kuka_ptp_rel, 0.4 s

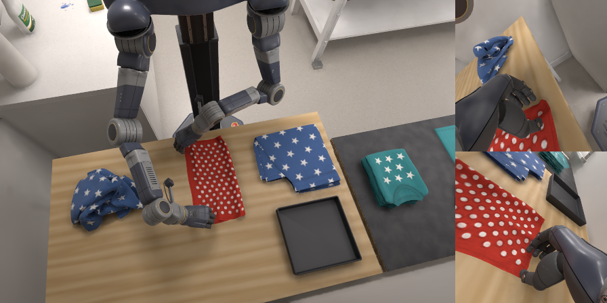R joints 24 55 -54 46 77 -75 -76, 587 -134 835, 0 0 -100, 14 99 0, 34, tips 15 23 124, 21 72 126, 4 71 126, -13 72 122, -28 73 109. L joints 11 20 -72 100 32 -70 -20, 276 -130 835, -1 0 -100, -8 100 0, 33, tips 15 -23 125, 21 -71 126, 4 -71 125, -12 -71 122, -27 -73 109. Torso joints 609. Base. Camera 781 -87 1852, -39 10 -92, 22 97 1

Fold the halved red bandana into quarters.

R: PTP_REL {A1 -1.33, A2 -0.75, A3 0.48, A4 -3.26, A5 0.05, A6 1.72, A7 -2.62}
L: PTP_REL {A1 1.21, A2 -1.95, A3 -0.86, A4 -2.18, A5 -0.88, A6 2.37, A7 -2.26}
L: GRIP(33.3)
